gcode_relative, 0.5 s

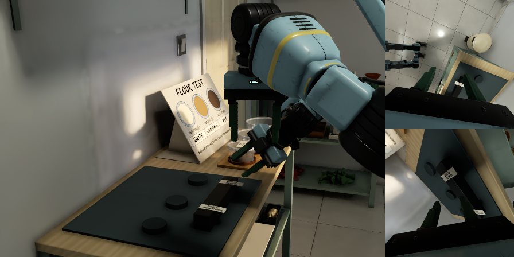R 579 -103 932, 73 -13 -68, -54 49 -68, 46. L 517 218 1122, 0 0 -100, 100 0 0, 66. Base. Camera 450 1000 1370, 22 -93 -28, -97 -22 -3

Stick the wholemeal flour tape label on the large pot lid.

T1 G91 G1 X-11.8 Y97.7 Z-4.6 A-17.8 B-8.3 C13.0 S45.6
